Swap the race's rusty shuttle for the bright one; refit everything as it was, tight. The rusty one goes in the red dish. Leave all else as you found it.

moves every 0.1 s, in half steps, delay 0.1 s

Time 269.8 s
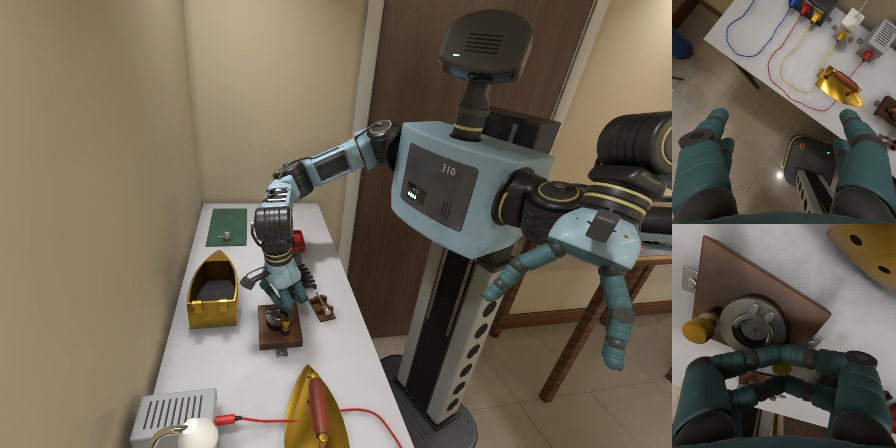C528 R480637404512599509432501574000t519493604i519503604m481505608r481496608e476589476 L566566325469590470426496567112t519566631i519434631m481434631r481566631e656542351

Ri500486478m500480468
Rt500508488i500487479m500481469r500519469
Rt500503493i500493487m500487479r500513479
Rt500492500i500508499m500503495r500496495
Rt500483504i500521506m500520504r500480504
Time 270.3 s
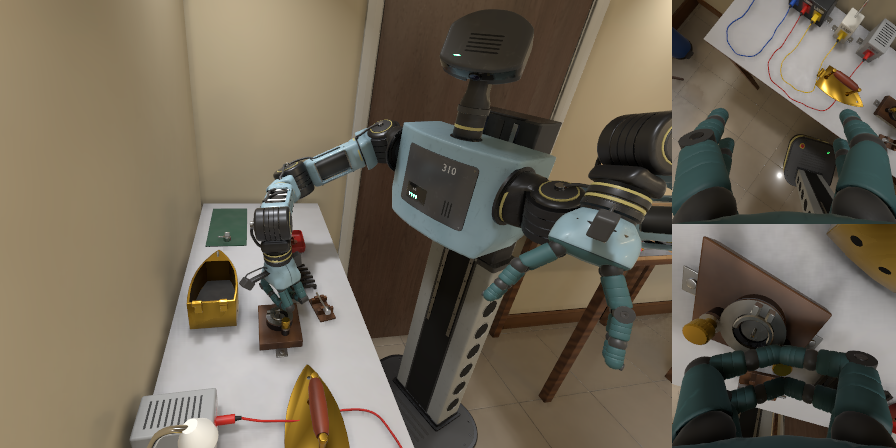C528 R480637404512599509432501574000t519493604i519503602m481505604r481496604e476588475 L566566325469590470426496567112t519566631i519434631m481434631r481566631e655542351

Rt500483504i500523508m500522507r500477507
Rt500490502i500518507m500517506r500483506
Rt500498501i500507502m500507502r500493502
Rt500501501i500500501m500500501r500500501
Rt500502500i500498500m500498500r500502500
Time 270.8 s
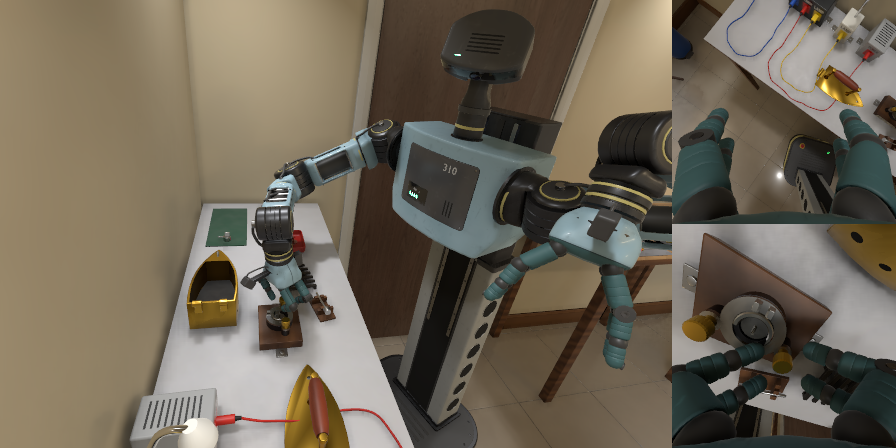C528 R480636404512599509432501574033t519476609i519525609m481525609r481475609e476589475 L566566325469590470426496567112t519566631i519434631m481434631r481566631e655542351

Rt500502500i500497500
Rt500502500m500498500r500502500
Rt500502500i500498500m500498500r500502500
Rm500498500r500502500
R504496509497484505500i500499500
R511492520497450507500t500501500i500499500m500499500r500501500
R510490526497416507500r500501500
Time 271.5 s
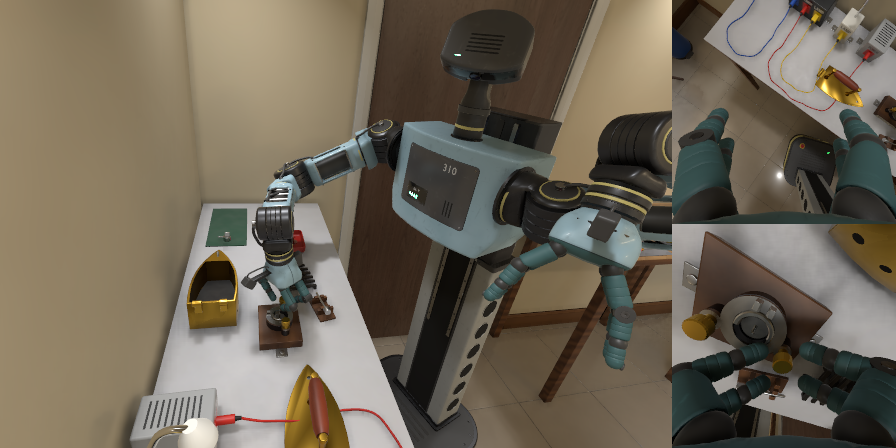C528 R480636404510599509430501571026t519479609i519521609m481521609r481479609e476589476 L566566325469590470426496567112t519566631i519434631m481434631r481566631e655542351

R502492524499396504500i500499500m500499500
R491494516500388502500t500501500i500499500r500501500
R485498508502386500500
R484498504502400500500e489476498
R490498502502434500500
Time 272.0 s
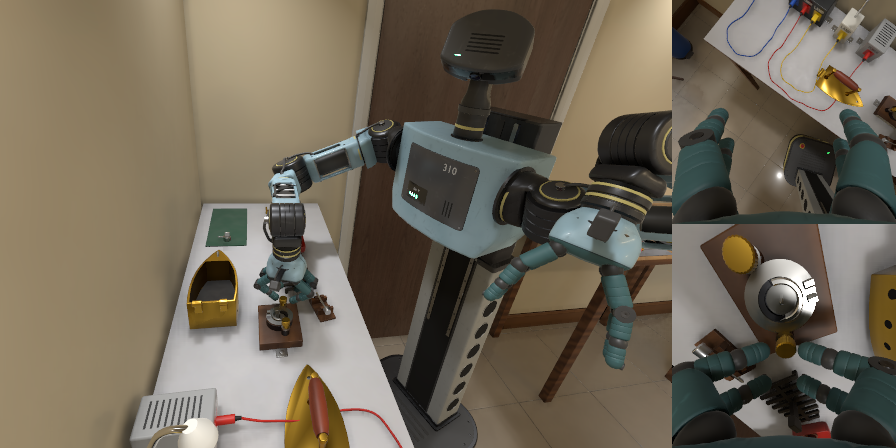C528 R480635408500599512400499508023t519481609i519520609m481520609r481480609e474586478 L566566325469590470426496567112t519566631i519434631m481434631r481566631e655542351

R495498503500466500500t500505500i500495500m500495500r500505500
hold
Rt500505500i500495500m500495500r500505500
Rt500505500i500501500m500495500r500505500
Rt500503500m500495500r500505500
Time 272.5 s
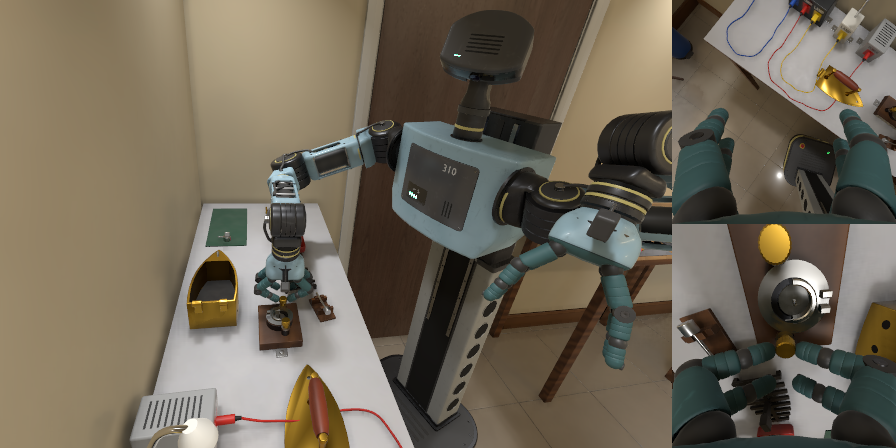C528 R478635408498599512401499486015t519486609i519517610m481515609r481485609e473583477 L566566325469590470426496567112t519566631i519434631m481434631r481566631e655542351

Rt500499500m500495500r500505500
Rm500495500r500505500
Rm500495500r500505500
Rm500495501r500505501
Rm500495501
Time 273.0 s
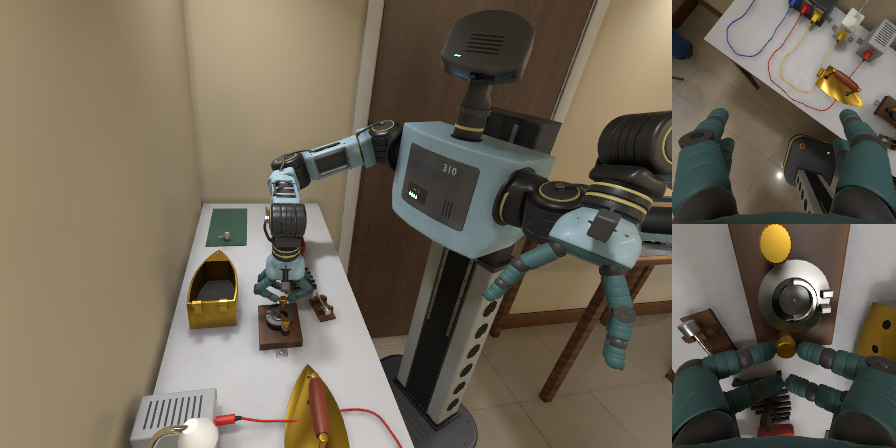C528 R479635408498599512401499486017t519485609i519519609m481508609r481492609e473583477 L566566325469590470426496567112t519566631i519434631m481434631r481566631e655542351

Rt500507496i500489494m500492494r500508494
Rt500514490i500479484m500484483r500517483
Rt500517485i500475475m500479473r500522473
Ri500476477m500480476r500521476
Rt500516486m500480477
Rm500480478
Rt500515487
hold
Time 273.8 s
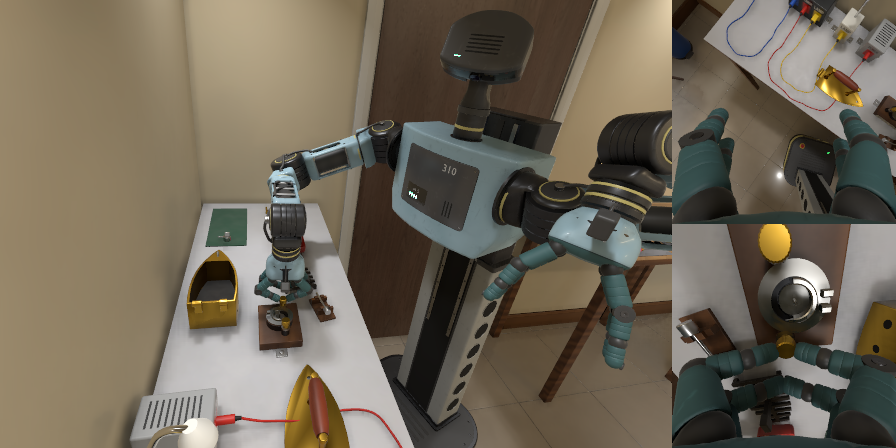C528 R478635408497599512401499486010t519489607i519515608m481504607r481495607e473583478 L566566325469590470426496567112t519566631i519434631m481434631r481566631e655542351

hold
R506498501500528500500
R511498502500554500500
R515498501498576500500
R516498500498584500500
R514496497498584500500
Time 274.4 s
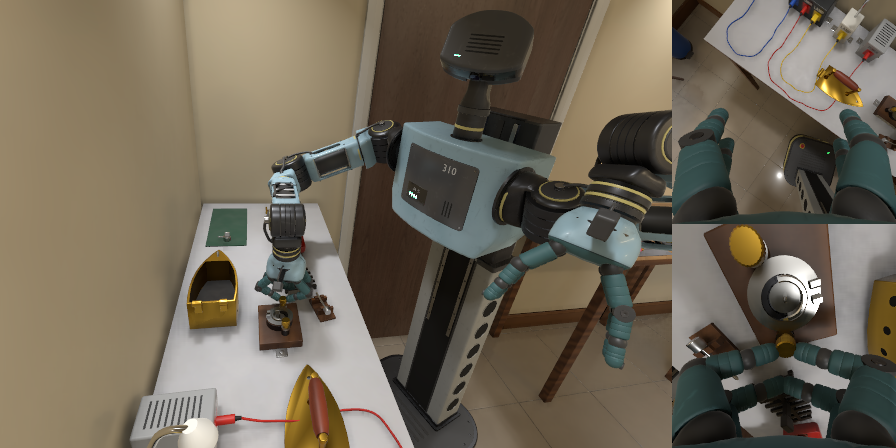C528 R480635408501599512401499513009t519489607i519515608m481504607r481495607e474585478 L566566325469590470426497567112t519566631i519434631m481434631r481566631e655542351

R513496493500578498500
R510496489500570498500e505508497
R507496488500562498500
R501496487500544500500
Rt500514487i500481480m500479477r500521476
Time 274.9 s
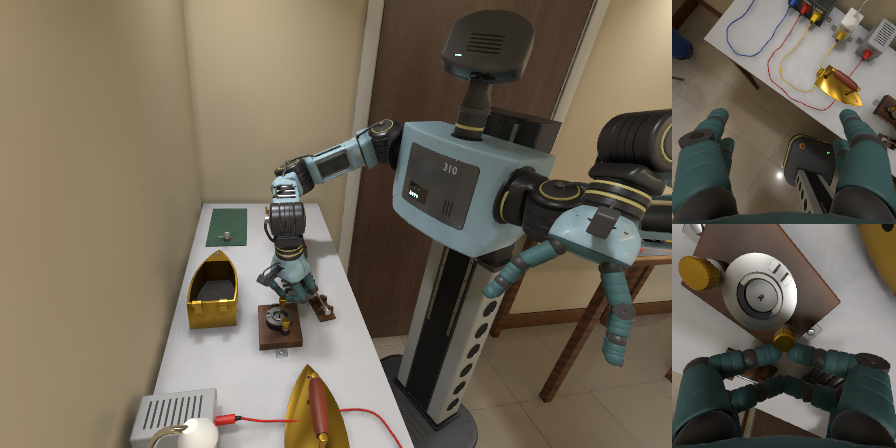C528 R483636409507599510419500559003t519491606i519510606m481504607r481495607e475588479 L567566326469590470426497567112t519566631i519434631m481434631r481566631e655542351

hold
hold
Rt500513489i500482482m500478477r500522476
R489494488
R497502497500500500500
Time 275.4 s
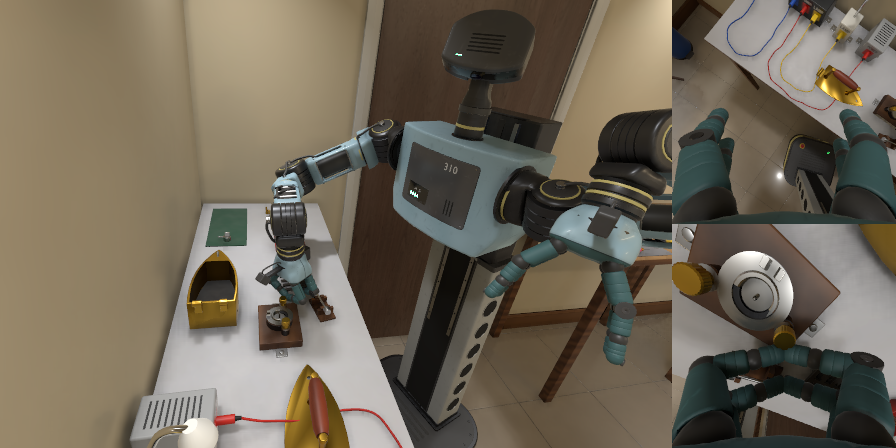C528 R484636409507599509423500564000t519496604i519505604m481504607r481495608e475589479 L567565326468590470426497567112t519566631i519434631m481434631r481566631e655542351

Rt500510492i500484484m500478476r500523475
hold
Rm500478475
Ri500484485
Rt500507495i500488489m500482480r500519480
Rt500496501i500499498m500496492r500504492
Rt500485505i500512504m500512500r500488499
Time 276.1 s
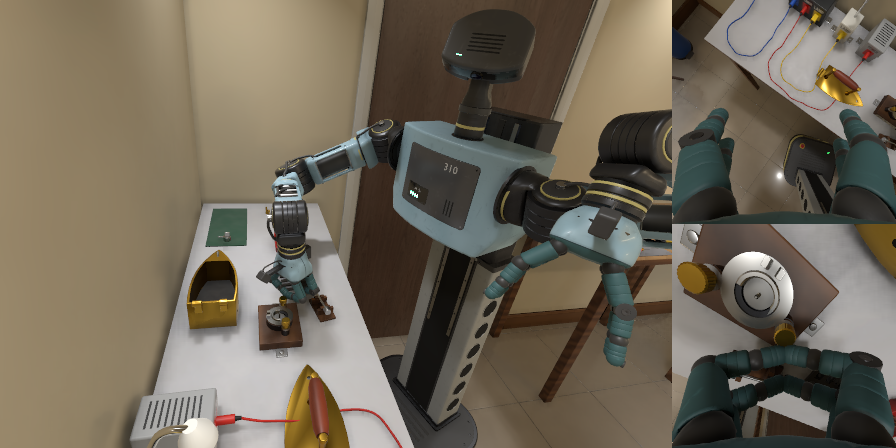C528 R484635409507599508424500564000t518497603i519506604m481504608r481495608e475589479 L567566326468590470426496567112t519566631i519434631m481434631r481566631e655542351

Rt500483506i500516506m500517502r500483501
Ri500517507m500515503
Rt500495501i500517508r500492501
Rt500499500i500512505m500503500
Ri500501501
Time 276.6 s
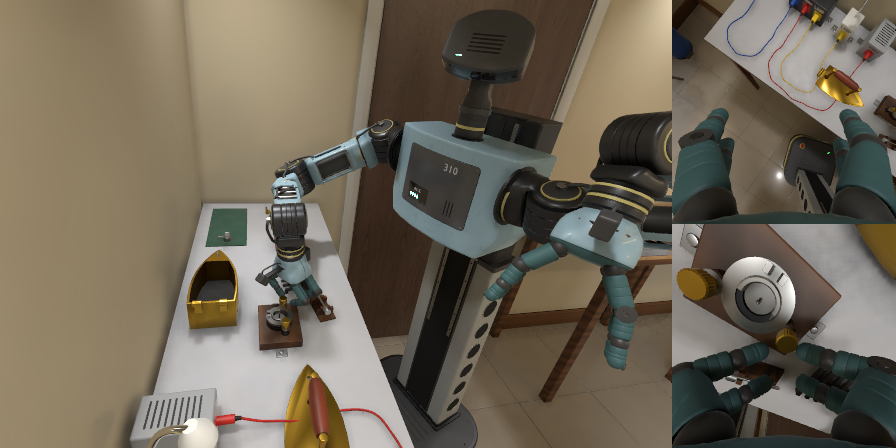C528 R484636408507599509423500564025t518479609i519521609m481520609r481480609e475589479 L566566325469590470426496567112t519566631i519434631m481434631r481566631e655542351

Ri500497499
Rr500501501
Rt500501500i500497499m500499500
Ri500498500
hold
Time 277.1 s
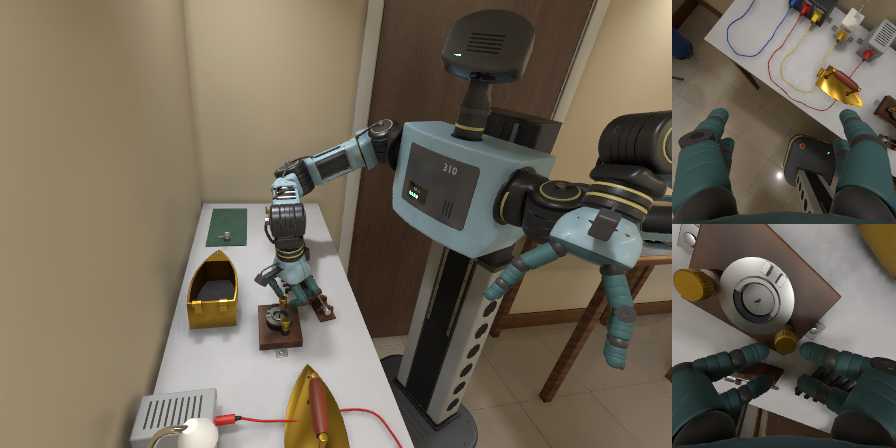C528 R484636408508599510423500564025t518480609i519521609m481521609r481480609e475589479 L567566325469590470426496567112t519566631i519434631m481434631r481566631e655542351

hold
R498486499i500499500r500501500
R493474496t500504498i500493496m500494497r500507496
R492462494t500503500i500497500m500497500r500503500e490476492
R494456499498498500500t500505497i500492496m500492496r500508495e485464495
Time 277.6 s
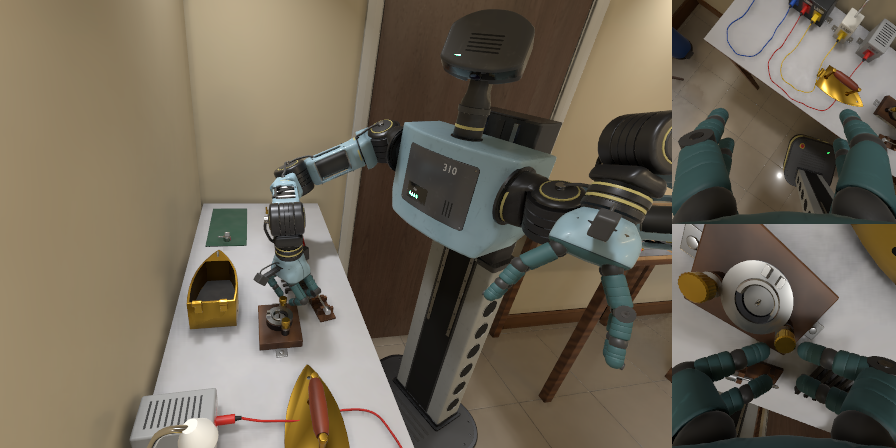C528 R483635408508599510423500564021t518481609i519518609m481519608r481482609e475588478 L566566325469590470426496567112t519566631i519434631m481434631r481566631e655542351

R489452513498490500500t500499501i500501501m500501501r500499501e481460508
R479454532498476500500t500499501e478452528
R458462557498454499500e476448555
R441470580498434499500e479450577
R424482598498418499500i500501501m500500501r500499501
